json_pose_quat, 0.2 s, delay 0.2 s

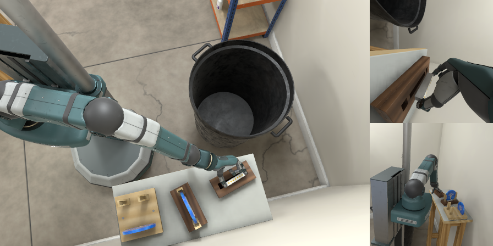R 130 739 938, 58 54 -61, -68 74 1, 52, tips 15 1 124, 15 93 126, 6 44 71. Base. Camera 227 565 1994, -25 -5 -97, -19 98 -1
{"arm": {"position": [0.130, 0.739, 0.938], "rotation": [0.408, -0.323, 0.838, 0.164], "gripper": 0.052, "thumb": [0.015, 0.001, 0.124], "index": [0.015, 0.093, 0.126], "middle": [0.006, 0.044, 0.071]}, "base": [0.000, 0.000, 0.000]}

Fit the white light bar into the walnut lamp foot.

{"arm": {"position": [0.130, 0.738, 0.935], "rotation": [0.399, -0.318, 0.844, 0.164], "gripper": 0.038, "thumb": [0.015, 0.004, 0.124], "index": [0.015, 0.091, 0.125]}}
